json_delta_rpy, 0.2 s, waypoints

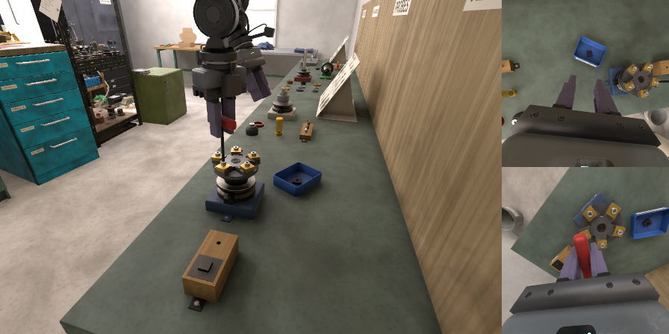R 325 57 220, 0 0 -100, 53 85 0, 21. L 350 295 237, 48 -15 -87, -31 -95 0, 36. Base. Camera 526 -423 424, -24 84 -50, 96 28 1

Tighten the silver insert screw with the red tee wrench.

{"right": {"position": {"x": 0.2, "y": 0.2, "z": -3.4}, "rotation": {"roll": 0.0, "pitch": -0.2, "yaw": -0.2}, "grip": 0.00}, "left": {"position": {"x": 0.1, "y": -0.2, "z": -0.3}}, "base": {"forward": 0.0, "left": 0.1, "turn_left": 0.0}}
